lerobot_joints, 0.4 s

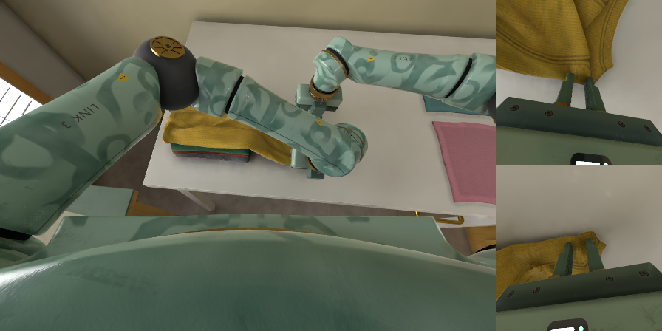R joints 82 39 -95 98 -135 90 40, 499 -186 797, 5 -1 -100, -9 -100 0, 23. L joints 88 -19 -110 88 91 -93 138, 339 -161 802, 26 -4 -97, -9 -100 1, 21. Torso joints 282. Base. Head 0 69. Camera 145 0 1290, 36 0 -93, 0 -100 0
{"right_j1.pos": 82.4, "right_j2.pos": 38.8, "right_j3.pos": -94.9, "right_j4.pos": 97.5, "right_j5.pos": -135.2, "right_j6.pos": 89.8, "right_j7.pos": 40.5, "right_grip.pos": 21, "left_j1.pos": 87.6, "left_j2.pos": -19.1, "left_j3.pos": -110.5, "left_j4.pos": 88.4, "left_j5.pos": 91.0, "left_j6.pos": -92.6, "left_j7.pos": 137.6, "left_grip.pos": 19, "t1.pos": 281.7, "forward.pos": 0.0, "left.pos": 0.0, "turn_left.pos": 0.0, "pan.pos": 0.1, "tilt.pos": 68.8}

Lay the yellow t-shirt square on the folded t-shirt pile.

{"right_j1.pos": 82.2, "right_j2.pos": 38.7, "right_j3.pos": -94.9, "right_j4.pos": 96.9, "right_j5.pos": -134.7, "right_j6.pos": 89.6, "right_j7.pos": 39.9, "right_grip.pos": 9, "left_j1.pos": 87.1, "left_j2.pos": -19.1, "left_j3.pos": -110.7, "left_j4.pos": 87.8, "left_j5.pos": 90.6, "left_j6.pos": -92.2, "left_j7.pos": 137.0, "left_grip.pos": 5, "t1.pos": 281.6, "forward.pos": 0.0, "left.pos": 0.1, "turn_left.pos": 0.0, "pan.pos": 0.1, "tilt.pos": 68.8}
